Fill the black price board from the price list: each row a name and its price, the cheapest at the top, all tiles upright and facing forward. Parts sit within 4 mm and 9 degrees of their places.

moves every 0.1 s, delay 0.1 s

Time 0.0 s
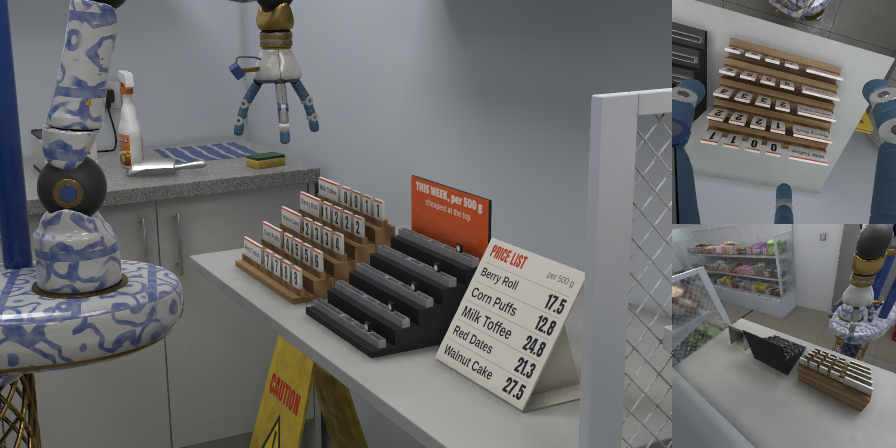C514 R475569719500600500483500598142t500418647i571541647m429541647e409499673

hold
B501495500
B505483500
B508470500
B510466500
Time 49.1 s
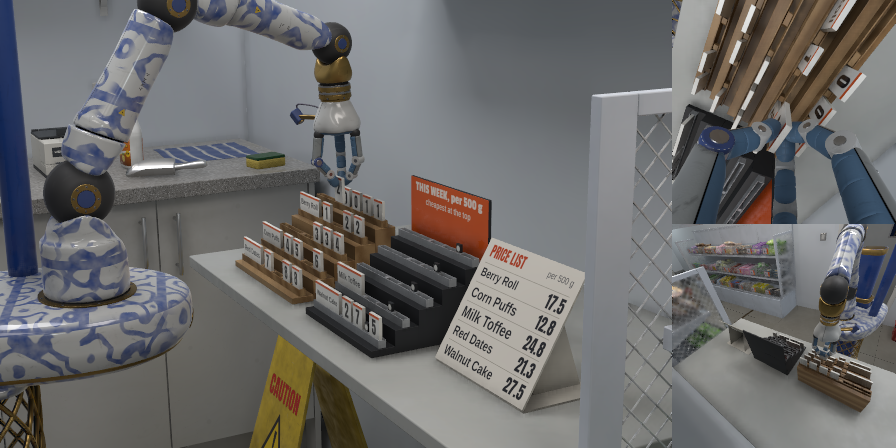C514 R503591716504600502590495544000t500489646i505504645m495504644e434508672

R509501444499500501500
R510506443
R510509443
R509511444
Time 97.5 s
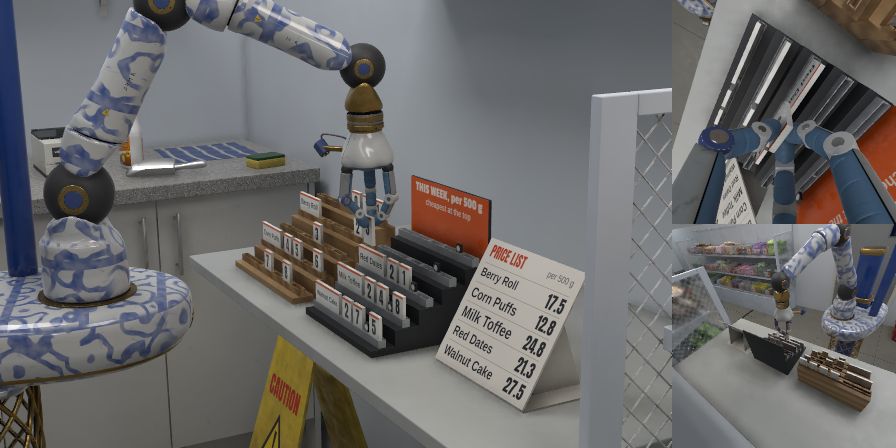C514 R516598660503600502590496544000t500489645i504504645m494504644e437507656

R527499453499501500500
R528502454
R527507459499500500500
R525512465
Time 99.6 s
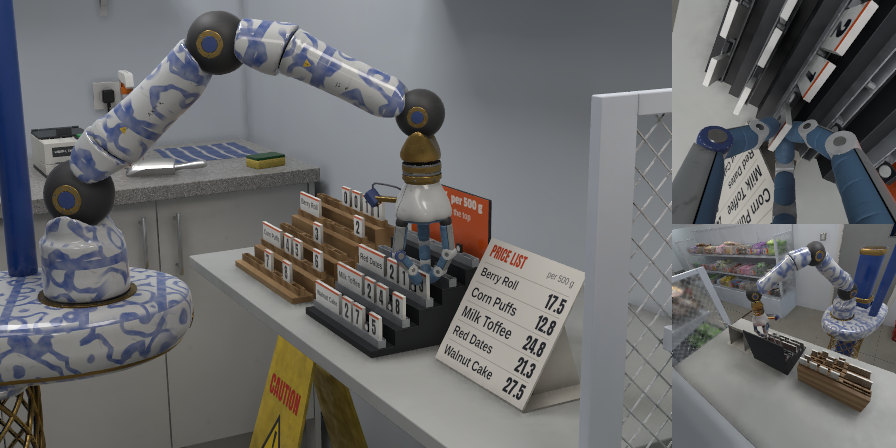C514 R535614632502600502589497545005t500486646i506506646m492506645e458523645

Rt500495499i506502500m496502500
Rt500494500i509503501m494502502
Rm494502502
Rt500500501i505502501m495502502
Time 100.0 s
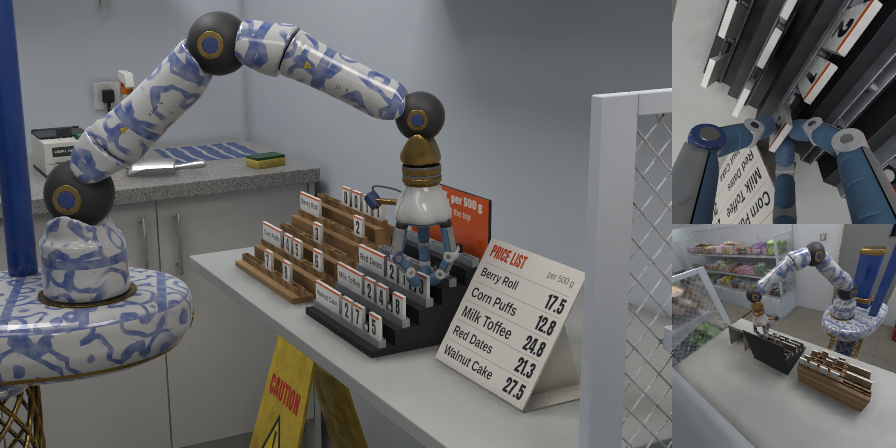C514 R535614632502600502589497545014t500482645i511508646m489507645e458523645

R500499500t500501501
R500495500i502500500
R500490500
R499485501i501500500
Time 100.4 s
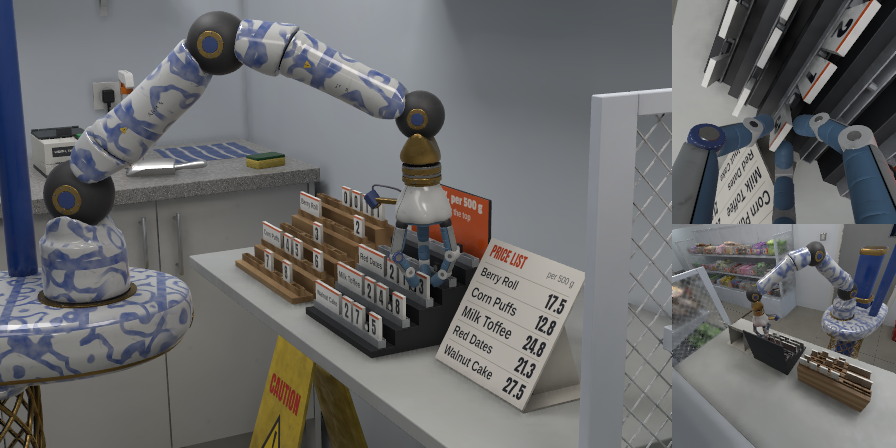C514 R535613632503600502589497545021t500481647i516509647m484509647e458523645

R498482504
R494483514
R490486526
R485488538
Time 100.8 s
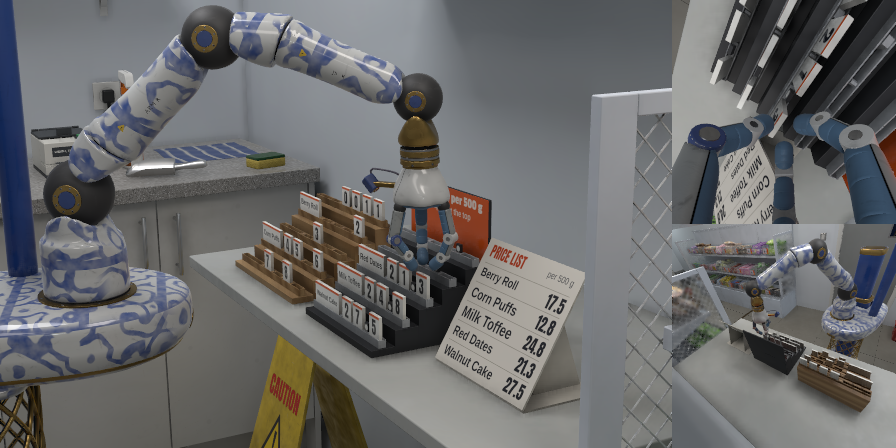C514 R534607635503600502589497545022t500481647i516509646m484509647e455520646

R483489546
R481490550
R480491551
R480491551
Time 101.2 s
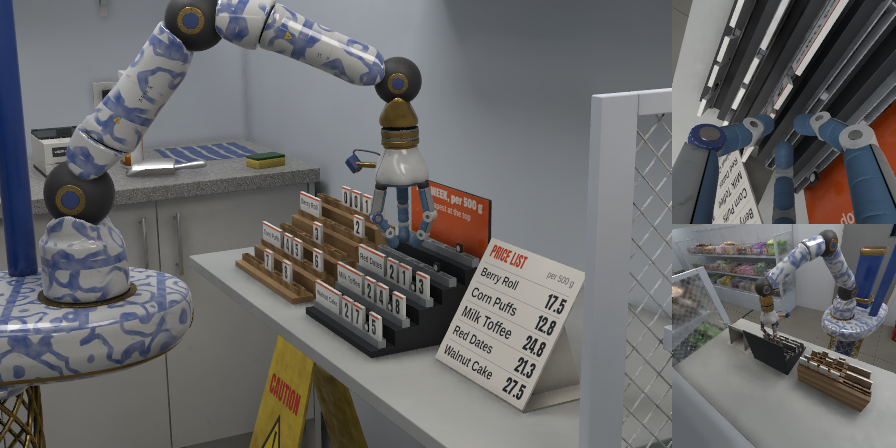C514 R527602652503600501589497545022t500481647i516509646m484509647e448514654

R480491550
R481492550
R481493551501500500500
R480494552
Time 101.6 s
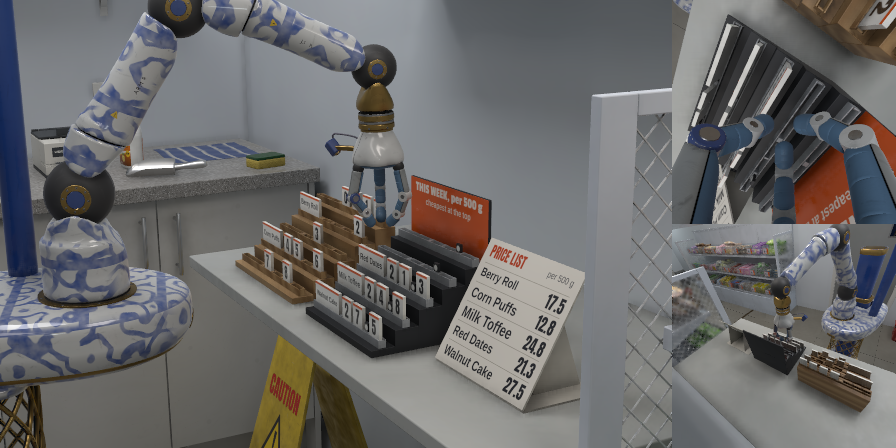C514 R519599673503600501589497545022t500481647i516509646m484509647e441509661

R480493551
R480493550
R480494551
R480494551
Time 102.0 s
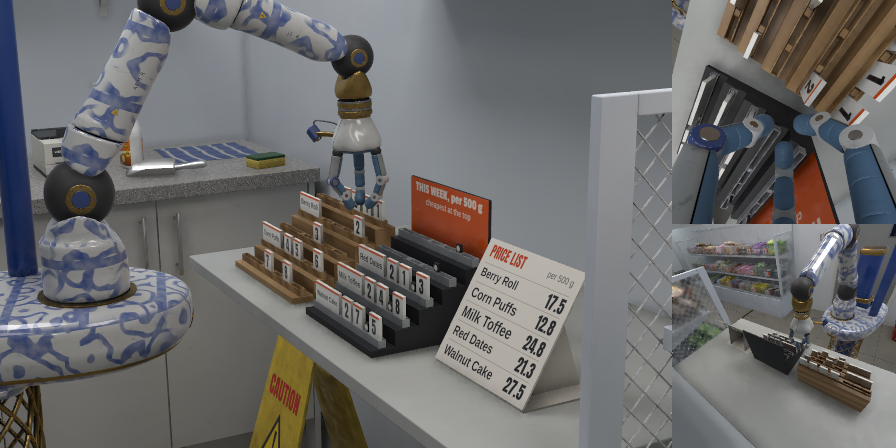C514 R510596695503600502589496545022t500481647i516509646m484509647e436508667

R480495551
R480495551501501500500
R481495551
R480496551
